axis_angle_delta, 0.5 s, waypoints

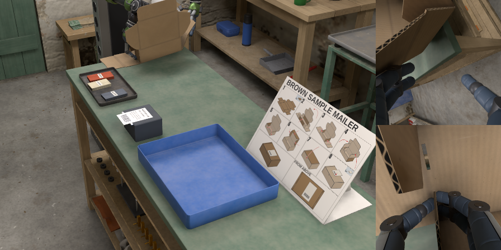R 567 -124 869, 8 15 -99, 2 99 15, 0, tips 0 -11 145, 12 3 143, -12 3 144. L 497 197 928, 59 -50 -63, -48 41 -78, 70, tips 0 44 145, 12 -43 147, -12 -43 147. Base. Camera 2642 -863 1878, -76 37 -54, 44 90 0

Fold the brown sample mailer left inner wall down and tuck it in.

right position: -0.2 0.4 -1.3; rotation: -1.00 0.01 0.00 3.3; thumb: 0.0 2.7 -1.4; index: 0.0 -1.3 -0.6; middle: 0.0 -1.3 -0.7
left position: -1.0 0.2 -0.4; rotation: -0.01 0.03 1.00 2.0; gripper: 7.0; thumb: 0.0 0.0 0.0; index: 0.0 0.0 0.0; middle: 0.0 0.1 0.0
base: 0.0 0.0 0.0
